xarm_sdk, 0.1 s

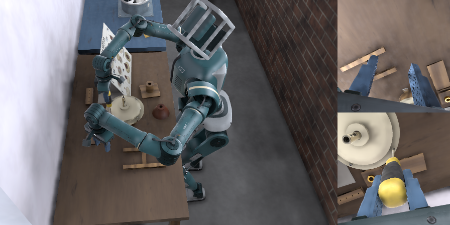R 470 97 263, 0 1 -100, 4 100 1, 29. L 455 391 281, 0 -1 -100, 81 -58 1, 46. Base. Camera 221 1126 1371, -3 -64 -76, -100 1 3
right.set_servo_cartesian([470.0, 97.3, 263.0, 179.3, -0.2, 177.7])
right.set_gripper_position(221)
left.set_servo_cartesian([455.0, 390.7, 281.5, 179.7, 0.3, 54.6])
left.set_gripper_position(353)
base.move(0.0, 0.0, 0.0)

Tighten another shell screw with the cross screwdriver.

right.set_servo_cartesian([469.1, 96.8, 259.0, 179.7, -0.4, 149.4])
right.set_gripper_position(0)
left.set_servo_cartesian([455.4, 391.0, 281.1, 179.7, 0.3, 54.6])
